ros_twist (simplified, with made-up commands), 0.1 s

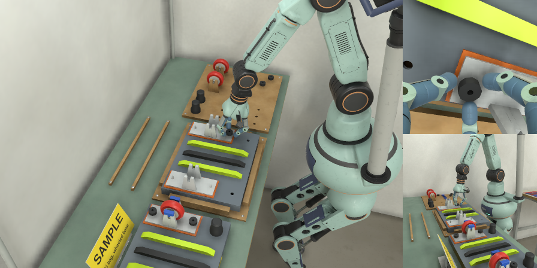R 351 16 55, 14 -2 -99, 92 -37 14, 32, tips 0 -24 147, 21 12 147, -21 12 147. Base. Camera 384 1141 1074, 5 -73 -68, -100 -7 1

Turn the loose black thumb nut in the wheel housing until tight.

twist: {linear: {x: 0.000, y: 0.000, z: 0.000}, angular: {x: -0.31, y: 0.05, z: 2.13}}
gripper: {position: 0.033}
thumb: {thumb_x: 0.000, thumb_y: 0.000, thumb_z: 0.000}
index: {index_x: 0.000, index_y: 0.000, index_z: 0.000}
middle: {middle_x: 0.000, middle_y: 0.000, middle_z: 0.000}
cmd_vel: {linear: {x: 0.000, y: 0.000}, angular: {z: 0.00}}
